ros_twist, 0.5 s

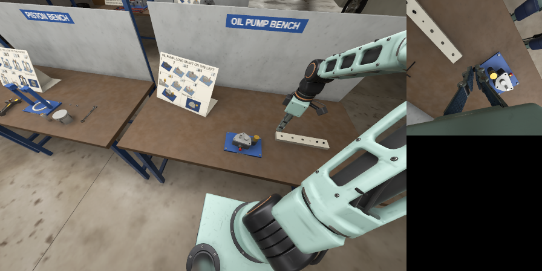R 480 -127 157, 0 -1 -100, -92 39 0, 8. Base. Camera -10 151 671, 56 13 -82, 22 -98 0

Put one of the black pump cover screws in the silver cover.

twist: {linear: {x: -0.054, y: 0.206, z: 0.009}, angular: {x: 0.01, y: 0.01, z: 1.87}}
gripper: {position: 0.000}
cmd_vel: {linear: {x: 0.000, y: 0.000}, angular: {z: 0.000}}
